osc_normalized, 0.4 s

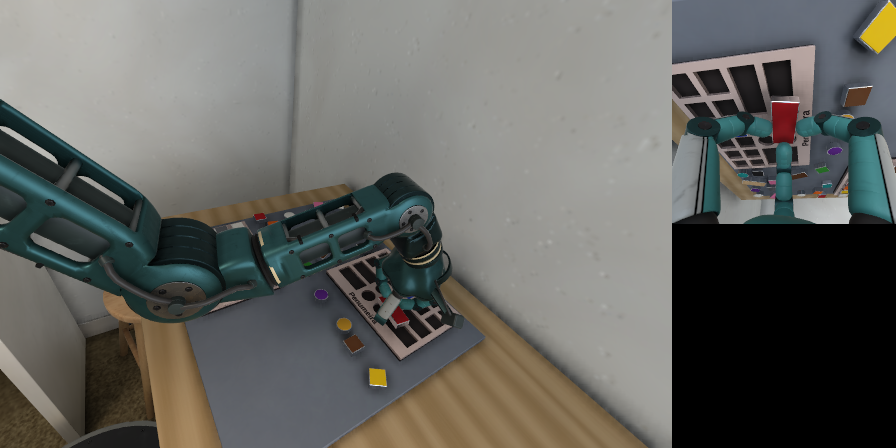R 603 -76 46, 1 23 -97, -84 54 12, 26, tips 0 -23 137, 21 12 137, -15 9 135. Base. Camera 283 -324 476, 47 66 -58, 86 -50 12

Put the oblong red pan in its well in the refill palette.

[0.005, -0.140, -0.054, 0.003, -0.007, 0.154, 0.84, 0.000, 0.000, 0.000, 0.000, 0.000, 0.000, 0.000, 0.000, 0.000, 0.000, 0.000, 0.000]
